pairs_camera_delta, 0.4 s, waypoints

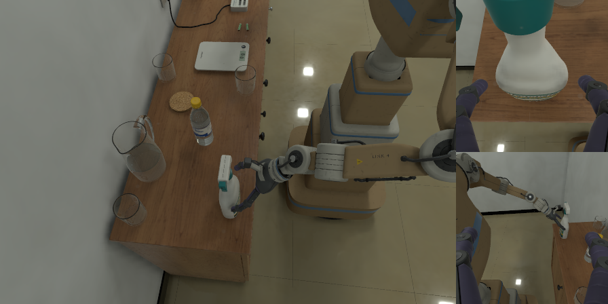R 238 -590 730, -5 97 -24, -98 0 22, 126, tips 0 -74 146, 0 74 147. L 26 101 849, -64 35 69, 8 -86 51, 111, tips 0 64 147, 0 -63 148. Camera 913, -7 -50 -86

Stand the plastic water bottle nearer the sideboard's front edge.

R: position x=+1 y=+0 z=+0 rotation rx=+0.0 ry=+0.0 rz=+0.1 | L: position x=+54 y=-73 z=-18 rotation rx=+1.4 ry=-0.2 rz=+4.4 grip=+5 thumb thumb_x=+0 thumb_y=+2 thumb_z=-1 index index_x=+0 index_y=-3 index_z=-1
